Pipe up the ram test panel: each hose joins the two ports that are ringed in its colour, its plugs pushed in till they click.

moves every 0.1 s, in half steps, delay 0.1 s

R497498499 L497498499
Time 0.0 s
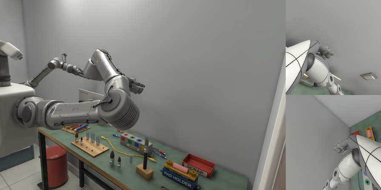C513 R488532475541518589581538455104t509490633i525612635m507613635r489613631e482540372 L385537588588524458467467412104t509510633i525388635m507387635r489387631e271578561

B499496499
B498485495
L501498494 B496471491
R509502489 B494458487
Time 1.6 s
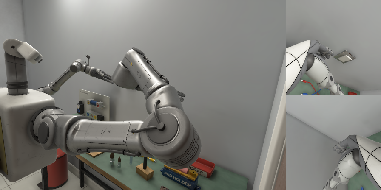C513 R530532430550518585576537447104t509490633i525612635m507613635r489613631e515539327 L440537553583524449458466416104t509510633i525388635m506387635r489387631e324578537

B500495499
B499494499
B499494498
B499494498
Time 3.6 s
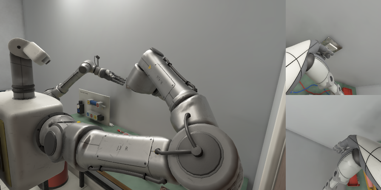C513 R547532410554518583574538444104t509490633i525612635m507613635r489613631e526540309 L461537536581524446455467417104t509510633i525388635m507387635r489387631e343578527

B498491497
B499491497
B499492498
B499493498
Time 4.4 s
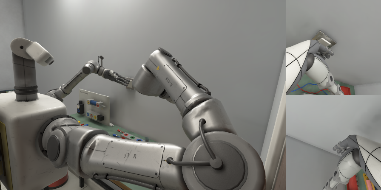C513 R552532404555518582573538443104t509490633i525612635m507613635r489613631e530540303 L468537531580524445454467418104t509510633i525388635m506387635r489387631e351578523

B500497499
B500498499
hold
hold
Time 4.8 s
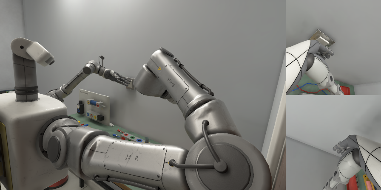C513 R553532403555518582573538443104t509490633i525612635m507613635r489613631e531540301 L469537530580524445454467418104t509510633i525388635m507387635r489387631e352578522

hold
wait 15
R497496499
R497490499e501488502 L497490499e503492501
R496478498e500476500 L497478499e503480501
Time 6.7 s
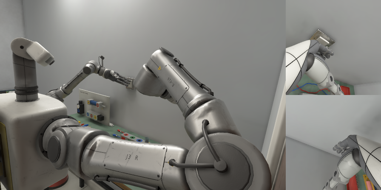C513 R553532403555518582573538443104t509490633i525612635m507613635r489613631e531539301 L469537530580524445453467418104t509510633i525388635m506387635r489387631e352578522

R496466498e500464500 L496464498e502466499
R496454498e499454503 L496454498e503458501
R497444499e499450503 L497444499e506450501
R497450499e499452503 L497450499e506454501
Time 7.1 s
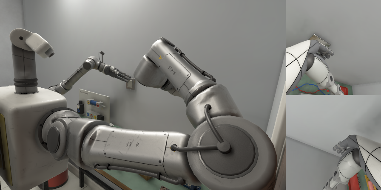C513 R553524403555518582573538443104t509490633i525612635m507613635r489613631e531533301 L469529530580524445453467418104t509510633i525388635m506387635r489387631e352571522

R497456499e501454502 L497456499e503458501
R497456499e500454500 L497456499e502458499
R498454497e500454500 L496454498e503458501
R496454498e500454500 L496456498e503458501
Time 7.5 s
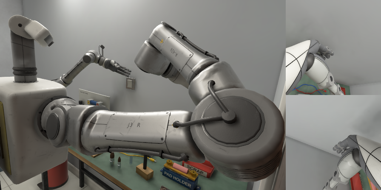C513 R553514403555518582573538443104t509490633i525612635m507613635r489613631e531523302 L469519530580524445453467418104t509510633i525388635m507387635r489387631e353561522

R496458498e500456500 L498460497e502462499
R497458499e501454502 L497458499e503458501
R497454499e501452502 L497454499e503456501
R497454499e498452501 L497454499e503456501
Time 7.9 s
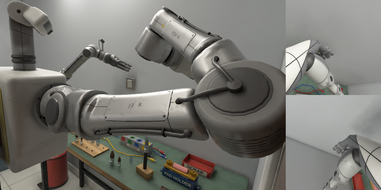C513 R553505403555518582573538443104t509490633i525612635m507613635r489613631e531514302 L469510530580524445453467418104t509510633i525388635m506387635r489387631e353552522

R496458498e498456501 L496458498e503460501
R496460498e501458502 L496460498e503462501
R497460499e501456502 L497460499e502462499
R497466499e500458500 L497466499e499464498
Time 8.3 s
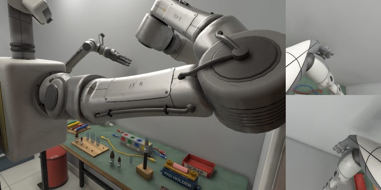C513 R553496403555518582573538443104t509490633i525612635m507613635r489613631e531505302 L469501530580524445453467418104t509510633i525388635m507387635r489387631e353543522

R496478498e499468498 L497478499e499476498
hold
R497496499
hold
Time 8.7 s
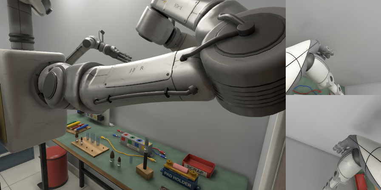C513 R553492402555518582573538443104t509490633i525612635m507613635r489613631e531499301 L469497530580524445454467418104t509510633i525388635m507387635r489387631e352538522

hold
hold
hold
R494500499501498502500
R493510504502496506500
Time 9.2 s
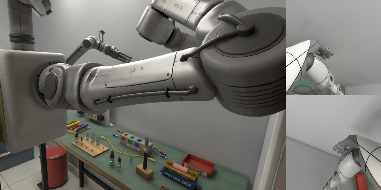C513 R553492403555518582573538443104t509490633i525612635m507613635r489613631e531499301 L469497530580524445453467418104t509510633i525388635m507387635r489387631e352538522

R488522511501492512500
R481532518500488519500
R473542525503484527500e506512506
R464552529504480536500e509520506
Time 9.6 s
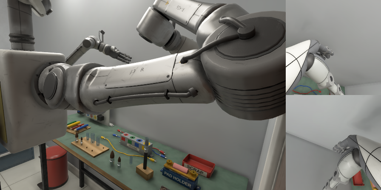C513 R550497405549521585572544447104t509490633i525612635m507613635r489613631e531500301 L469497530580524445453467418104t509510633i525388635m507387635r489387631e352538522

R454558533506478542500e508520504
R441562537509476549500e509522506
R426560540511472557500e510530508
R414552540514472565500e513536508
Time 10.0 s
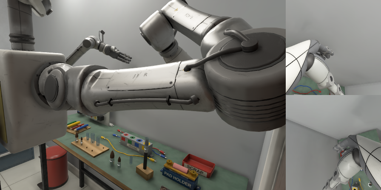C513 R540510413528529592562567460104t509490633i525612635m507613635r489613631e533505302 L469497530580524445454467418104t509510633i525388635m507387635r489387631e352538522

R403542542517472573500e513536513
R396526542518474582500e517540518
R393506542519478590500e519542521
R398484541520482599500e519546526
